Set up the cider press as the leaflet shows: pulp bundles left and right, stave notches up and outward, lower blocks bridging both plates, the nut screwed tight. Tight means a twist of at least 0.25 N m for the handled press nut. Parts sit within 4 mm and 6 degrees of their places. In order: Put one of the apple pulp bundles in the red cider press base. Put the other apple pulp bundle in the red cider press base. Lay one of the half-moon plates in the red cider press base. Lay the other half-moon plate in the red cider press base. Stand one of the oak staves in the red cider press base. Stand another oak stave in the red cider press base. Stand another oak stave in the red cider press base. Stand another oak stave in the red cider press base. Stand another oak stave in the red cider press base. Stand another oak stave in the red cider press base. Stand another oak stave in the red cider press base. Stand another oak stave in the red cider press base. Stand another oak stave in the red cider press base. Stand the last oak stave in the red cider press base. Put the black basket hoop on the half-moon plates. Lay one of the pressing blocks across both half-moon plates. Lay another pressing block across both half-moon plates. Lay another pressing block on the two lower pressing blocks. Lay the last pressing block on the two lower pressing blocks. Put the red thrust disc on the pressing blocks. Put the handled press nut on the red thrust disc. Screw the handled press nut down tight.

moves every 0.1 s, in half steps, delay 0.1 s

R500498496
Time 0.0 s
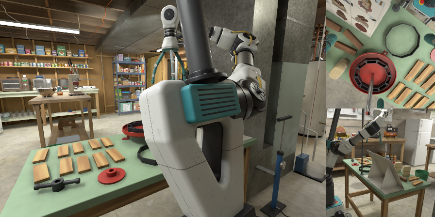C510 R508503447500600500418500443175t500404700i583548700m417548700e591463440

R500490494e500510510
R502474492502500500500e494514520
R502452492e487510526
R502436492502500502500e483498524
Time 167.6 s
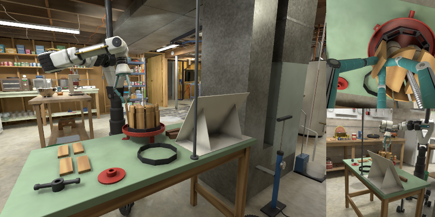C510 R448529474509599488597494522003t500490698i504505697m496505697e356475467

R500502504498500498500
R498506504498500496500
R498512504
R498512504
R496508502
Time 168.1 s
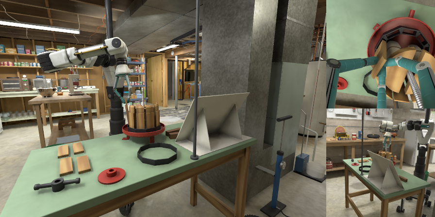C510 R448530474510599487597493522003t500490698i504505697m496505697e355475467

R494504502
R492504502
R496504504
R502504512498498502500e504518502
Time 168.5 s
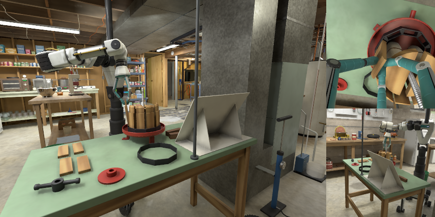C510 R447532474510599487597493522003t500490698i504505697m496505697e354474467

R506502516498500506500e524548505
R512504512502500510500e538558505
R516506500506502514500e548552503
R522510489510500516500
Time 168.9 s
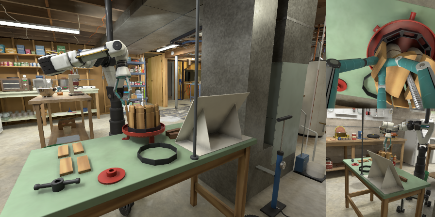C510 R447533476508599487597495522003t500490698i504505697m496505697e357480468

R526514481512500518500
R524516481512500516500
R518516484510500512500
R508510492
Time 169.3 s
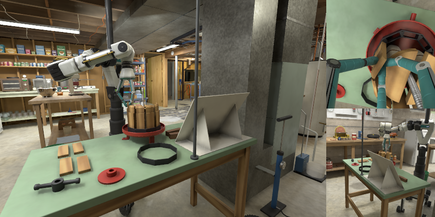C510 R451535473498600494598503522003t500490698i504505697m496505697e367486468

hold
hold
hold
hold
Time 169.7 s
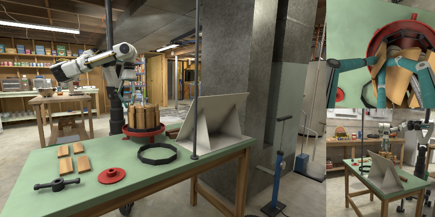C510 R451537472496600496597505522003t500489698i504505697m496505697e369487468

hold
Rt500515495i485489493m515489493
Rt500505498i495496498m505496498
Rt500499500i501500500m499500500
Rt500499500i501501500m499501500
Rt500499500i501502500m499502500
Ri502502500m498502500
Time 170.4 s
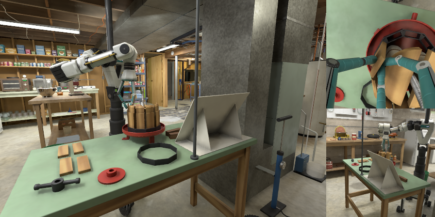C510 R451537472496600496597505522006t500486699i505505698m495505698e369487468

R502496504t500498499i503503500m497503500
Ri503503500m497503500
Ri503504500m497504500
Rt500501500
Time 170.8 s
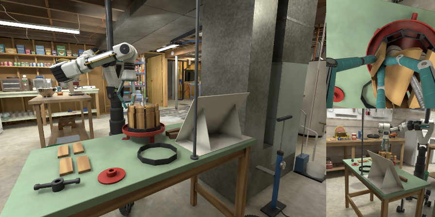C510 R451537472495600496597505522010t500484698i507505697m493505697e369487468

Rm498505501
Ri501504501m498505501
Rt500501500
R500488504
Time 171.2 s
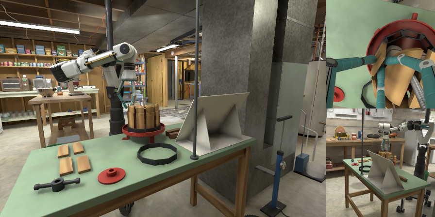C510 R451537472495600496597505522012t500485698i509507697m491506697e369487468

R496478502t500497501i506506502m493508502e488482496
R482460498500496498500t500491501i513509503m486511503e474462491
R464450493498488498500t500496501i511507503m489509503e452440489
R432450482496470500500t500493500i511505501m490505501e414424492
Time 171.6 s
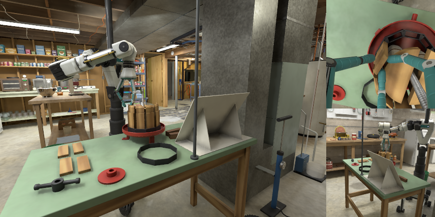C510 R450534472496600496597505523031t500479699i518513699m482514699e369485468

R405460476494450500500t500490500i508502500m493501500
R381486465492428500500t500487500i510501499m492501499
R371512463492412502500t500491500i506501499
R369540463490404504500i503501500m497501500
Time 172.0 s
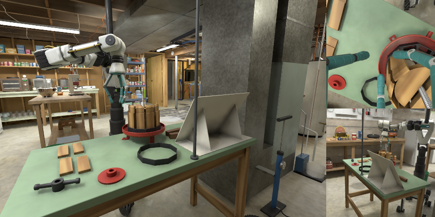C510 R435529466498600491586506550054t500467699i530518700m472517699e352472467

R373558467488402506500
R379572469486402508500
R383582471486402508500i499500500
R389592471486402510500e449404553
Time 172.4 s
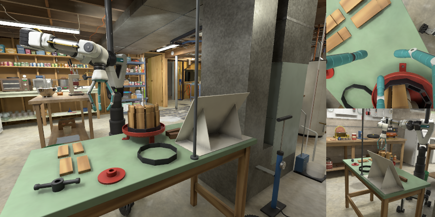C510 R414539460502599484546513588058t500465699i531518700m470518700e329445476

R395600474484402512500
R403608476482402514500
R410612478482404516500
R422610482482414514500
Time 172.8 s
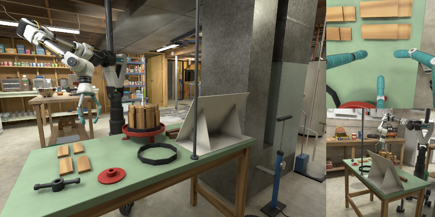C510 R397556454506597477491523597057t500465699i530518700m470518700e323432483

R434602484484426514500
R454580491488448510500
R470556493492466508500
R486530500
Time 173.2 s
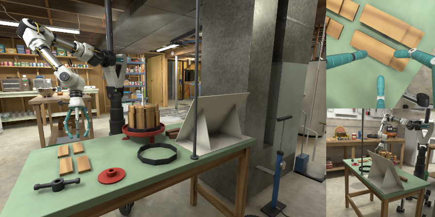C510 R387572451509596472452529583057t500465699i530518700m470518700e324433482

hold
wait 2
R500498504500500500500
hold
Re494508502
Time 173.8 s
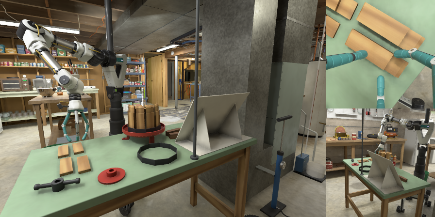C510 R386575450510595472448529580057t500465699i530518700m470518700e325435481

R500498502e486516506
Re476520509
Re478526509
Re474526511
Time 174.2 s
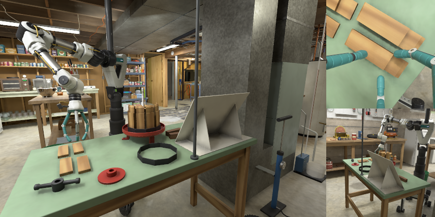C510 R386575450510595472448529580057t500465699i530518700m470518700e323437482

Re476528511
Re474528513
Re474526513
Re476528513
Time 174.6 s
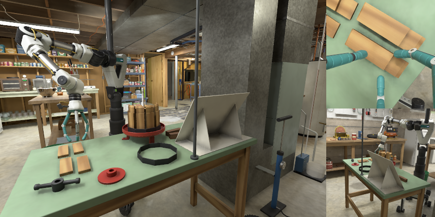C510 R386575450510595472448529580057t500465699i530518700m470518700e318441484

Re476526513
Re478530513
Re476532515
Re478534515
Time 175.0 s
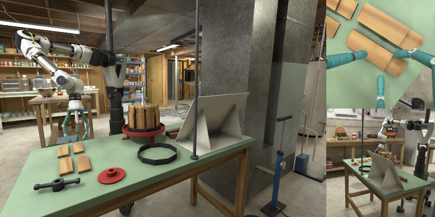C510 R386575450510595472448529580057t500465699i530518700m470518700e314445486

Re478530515
Re480532516
Re478532517
Re478540519
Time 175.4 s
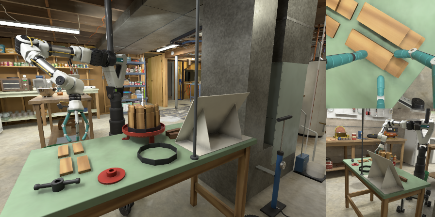C510 R386575450510595472448529580057t500465699i530518700m470518700e310451489

Re478536519
hold
hold
hold
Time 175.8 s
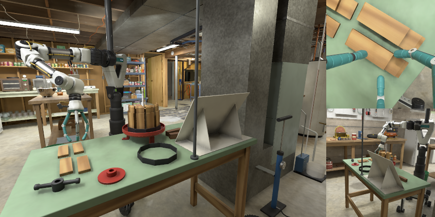C510 R386575450510595472448529580057t500465699i530518700m470518700e307457492

hold
R502510498
R502522496
R504532492
R504532492e520510480
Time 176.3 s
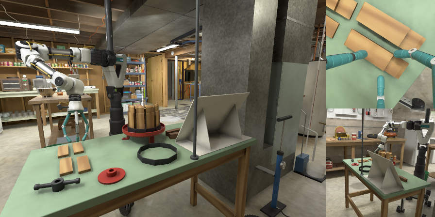C510 R386577450510595472448529580057t500465699i530518700m470518700e308457491

R502522496e514510486
Rt500502500i497498500m502498500
Rt500505500i495497500m504497500
Rm504497500
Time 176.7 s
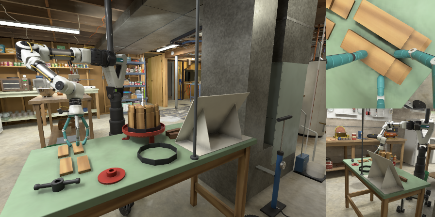C510 R386581449510595472448529580056t500465699i530518700m470517699e310458489

Rt500505500i496497500m504498500
Rt500502500i496497499m504498499
R500498502t500504499i493496498m507497498
R500494502m507497498
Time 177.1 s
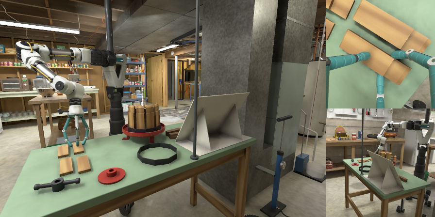C510 R386581449510595472448529580046t500472699i526514700m474514700e310458489

R496478506502498496500t500504499i491496498m508497498
R490454510504498490500m508497499
R486424514504498488500t500502500
R490400512500498488500e442482567
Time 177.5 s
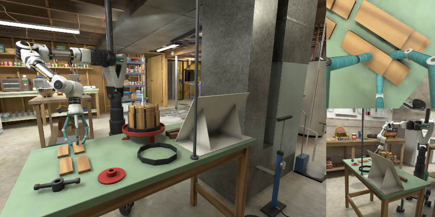C510 R386579449511596473448529580041t500476698i525512699m474512699e308458491

R506394494496498492500t500497501i498503500m503502500e457488551
R521404470e479498524
R537428445506500502500t500497501i498503500
R546452429516500510500i497501500m504501500
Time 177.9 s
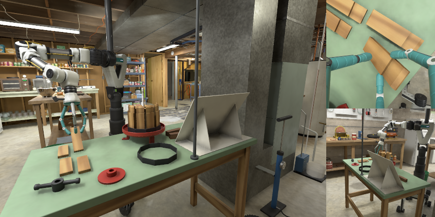C510 R386563449517595472449532580044t500474699i526514700m474514700e300455500

R550478425530500519500i496501500
R548492429537500525500m505499500
R539500443537500523500i495499499m505498499
R531502459532500519500m506498499
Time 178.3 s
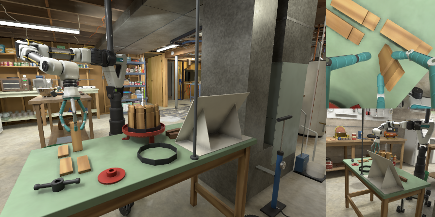C510 R393558437509599486447517583046t500473700i526516700m474516700e312456487

R519502478518500512500i494498499
R508498492508500506500m506499499
hold
Ri493498499m506499498
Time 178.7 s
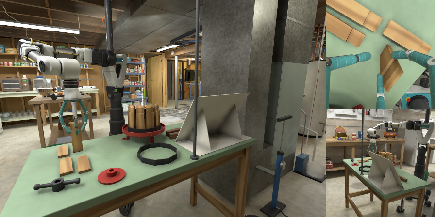C510 R396558432500600500446500584045t500473700i526515700m475514700e324458478

R500498504m507498498
Ri492498499
hold
R500498500i491498499m507499499
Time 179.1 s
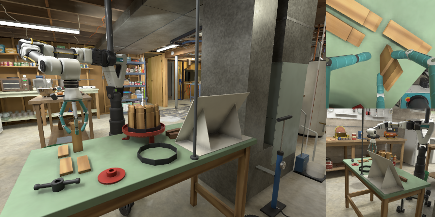C510 R396558433500600500446500584044t500473700i526514700m475514699e324458478

R506502492i491498498m508499499
R512504482
R519506474i491498498
R519506470i490499498
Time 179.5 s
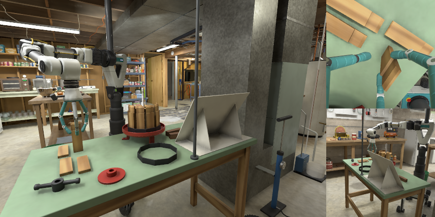C510 R397559431500600500446500584044t500473700i525513700m475514700e325458477

R515504478m509499498
R508502488t500497500i492501498m506500498
Rt500491500i498504499m501504499
Rt500489500i502507499m497506499
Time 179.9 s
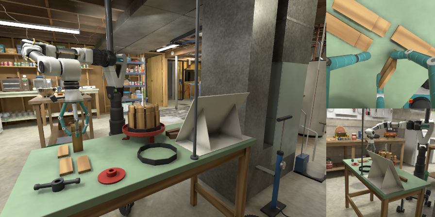C510 R400560427500600500446500584045t500471700i525514699m474514699e329458475

Ri504507499m496506499
R498492506t500505500i499500500m500499500
R492482516t500510500i502498501m498499501
R485470528t500503499i498495500m502496500
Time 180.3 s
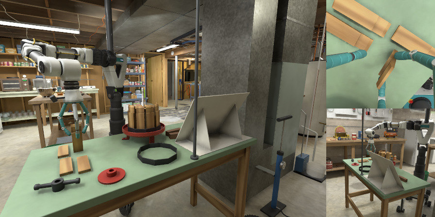C510 R400560427500600500446500584054t500466700i527519699m472518699e329458475

R477462539500502500500t500508498i488490498m513491498
R473456547t500504500i497497500m503497500
R471456547t500503501i499499501m502499501e455500527
R475460541t500502500i497498500m504498500
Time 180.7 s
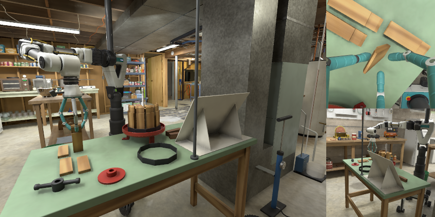C510 R396554433500600500447500585038t500474699i521512699m478513698e324457478

R483472530t500500501i501501501m500500501
hold
hold
Rt500503500i497498500m503498500
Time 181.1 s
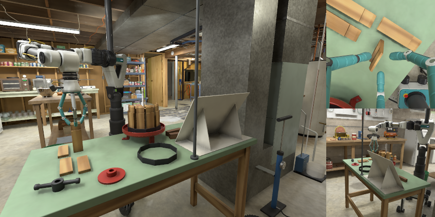C510 R394550437500600500447500585040t500473700i523513700m478513700e318457482

Rt500509500i491495500m508495500
Rt500513500i489494500m511494500
Rt500513500i489494500m511494500
Rt500505498i495497498m505497498
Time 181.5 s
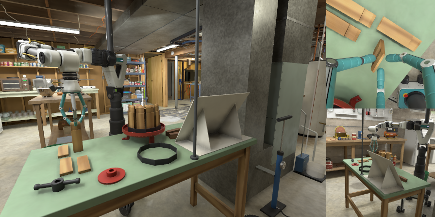C510 R394550437500600500447500585019t500485700i514508700m486508700e319457482

Rt500510496i487492495m513492495
Rt500516493i481488491m519488491
Rt500521492i479486490m521486490
R498494504i481487490m519487490
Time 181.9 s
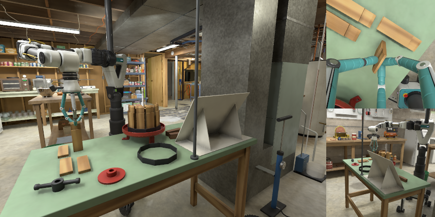C510 R393550437500600500447500585004t500488699i505505697m495505697e319457482

R498482504i481487490
R498468504
R500456504
R500454504
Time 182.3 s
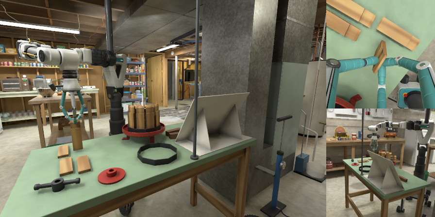C510 R393547437500600500447500585003t500489698i504505697m496505697e318457482

R500466502
R500480502
hold
hold
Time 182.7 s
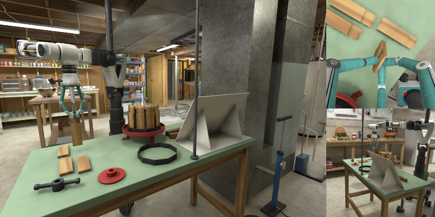C510 R393542437500600500447500585003t500489698i504505697m496505697e317457483

hold
R506494510500486500500
R514490520498466500500
R529484537498434500500
R541478551496406500500
